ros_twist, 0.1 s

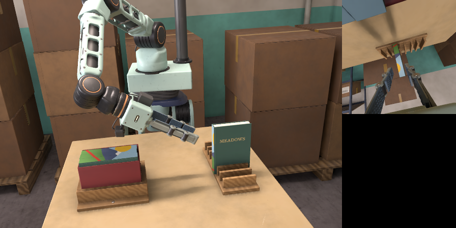R 598 117 146, -9 86 -50, -99 -11 0, 40. Base. Camera 1363 83 516, -93 -1 -38, 1 100 -6

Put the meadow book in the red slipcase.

twist: {linear: {x: -0.006, y: 0.038, z: -0.010}, angular: {x: 0.22, y: 0.01, z: 0.01}}
gripper: {position: 0.040}
cmd_vel: {linear: {x: 0.000, y: 0.000}, angular: {z: 0.00}}
